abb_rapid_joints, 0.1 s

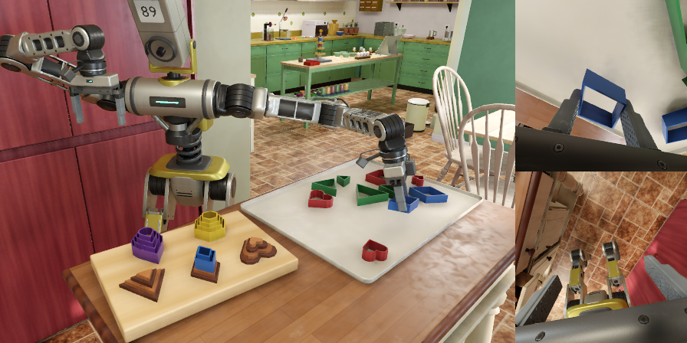R joints 127 36 -90 112 -54 98 -102, 325 -106 252, 0 0 -100, 0 -100 0, 110. L joints 129 103 -117 78 65 -87 -130, 287 712 59, 9 30 -95, -96 27 0, 50. Torso joints 401. Base. Camera 1267 469 546, -91 -14 -40, -16 99 1
T_ROB_R: MoveAbsJ [126.9,35.9,-90.1,111.6,-54.0,98.4,-101.6], vmax, fine, tool0;
T_ROB_R: g_MoveTo 110.0;
T_ROB_L: MoveAbsJ [129.1,103.3,-117.3,78.1,65.4,-87.1,-130.3], vmax, fine, tool0;
T_ROB_L: g_MoveTo 50.3;
Set_torso [401.3];
Set_base [0.0,0.0,0.0];

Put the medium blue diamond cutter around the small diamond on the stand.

T_ROB_R: MoveAbsJ [126.9,35.9,-90.1,111.5,-54.0,98.5,-101.6], vmax, fine, tool0;
T_ROB_L: MoveAbsJ [127.0,101.0,-115.6,84.8,67.8,-88.8,-128.2], vmax, fine, tool0;
T_ROB_L: g_MoveTo 46.4;
